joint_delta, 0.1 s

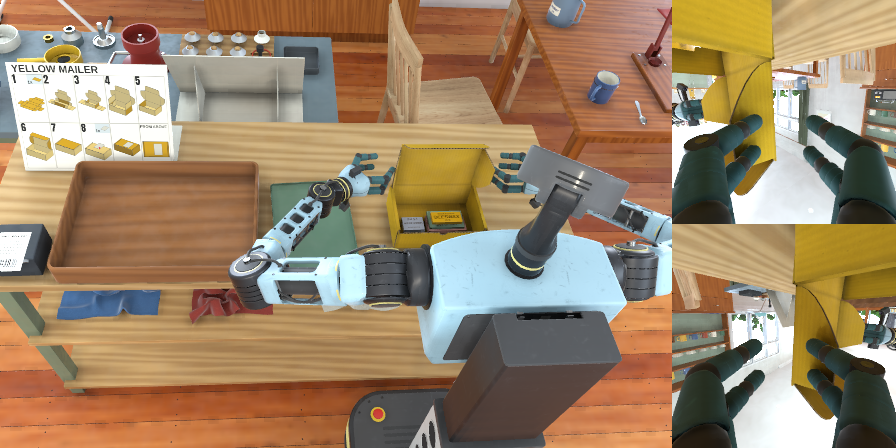R joints 47 70 -72 105 7 17 -31, 545 -165 168, 61 77 -17, -79 62 0, 42, tips 19 -29 131, 19 29 131, -19 33 132, -19 -29 131. L joints 23 65 -44 107 -32 16 1, 543 162 169, 63 -76 -17, 77 64 0, 42, tips 19 29 131, 19 -29 131, -19 -33 132, -19 29 131. Torso joints 698. Base. Camera -476 421 1275, 60 -9 -79, -7 -100 7

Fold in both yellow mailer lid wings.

R605451408424409613594501i500500500m500501500r500500499 L585453447425480627506499i500501500m500498500r500500500 B500500500
